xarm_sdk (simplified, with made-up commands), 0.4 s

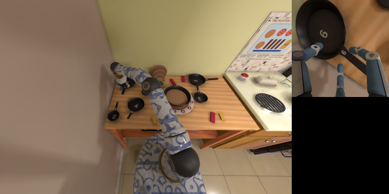R 660 350 75, 31 -1 -95, -95 5 -31, 70, tips 0 -58 146, 30 17 146, -33 19 147. Base. Head 0 52. Camera 16 151 707, 62 0 -78, 0 -100 0
arm.set_servo_cartesian([659.8, 350.4, 75.5, -161.7, 0.1, -93.1])
arm.set_gripper_position(422)
arm.move_thumb(0.0, -58.2, 146.5)
arm.move_index(29.6, 16.8, 146.5)
arm.move_middle(-32.6, 18.7, 146.6)
base.move(0.0, 0.0, 0.0)
head.move(0.0, 51.7)

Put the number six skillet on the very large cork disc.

arm.set_servo_cartesian([660.9, 354.2, 44.2, -161.3, 0.1, -91.8])
arm.set_gripper_position(421)
arm.move_thumb(0.0, -57.7, 147.2)
arm.move_index(29.6, 16.9, 146.4)
arm.move_middle(-32.7, 18.7, 146.5)
base.move(0.1, -0.1, 0.0)
